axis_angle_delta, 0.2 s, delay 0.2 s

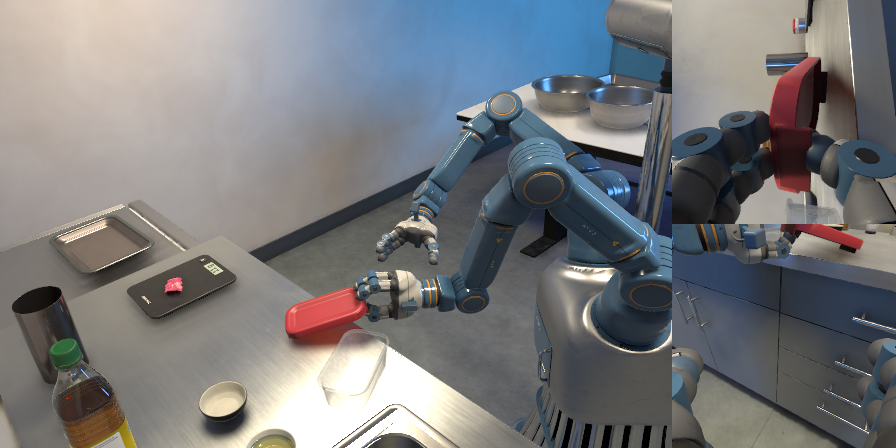R 498 -65 -4, 29 92 -26, 95 -31 0, 110, tips 0 -67 116, 15 66 117, -15 66 117. L 585 197 55, 98 17 7, 7 1 -100, 9, tips 0 16 114, 15 -16 117, -15 -16 117. Camera 477 1164 751, 14 -87 -47, -99 -10 -10

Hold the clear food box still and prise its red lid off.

right position: 0.0 0.0 0.0; gripper: 11.0; thumb: 0.0 0.0 0.0; index: 0.0 0.0 0.0; middle: 0.0 0.0 0.0
left position: 0.0 0.0 0.3; rotation: -0.25 0.96 -0.13 0.1; gripper: 0.0; thumb: 0.0 -0.9 -0.5; index: 0.0 0.9 -0.5; middle: 0.0 0.8 -0.5
